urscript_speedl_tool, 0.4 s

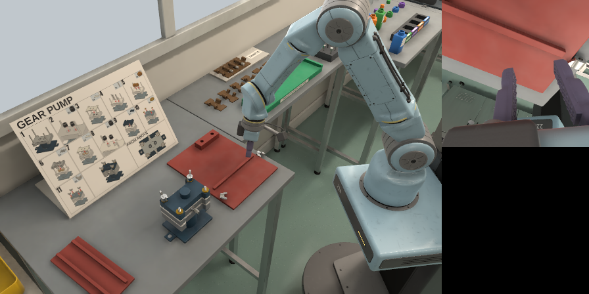R 87 813 853, -9 97 -21, 19 22 96, 38. Base. Camera 884, 0 68 73, 100 0 0

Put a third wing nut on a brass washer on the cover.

speedl(in_tool([-0.049, 0.092, 0.026, 0.05, 0.07, 0.67]), a=5)
rq_move(120)
set_base([0.000, 0.000, 0.000])
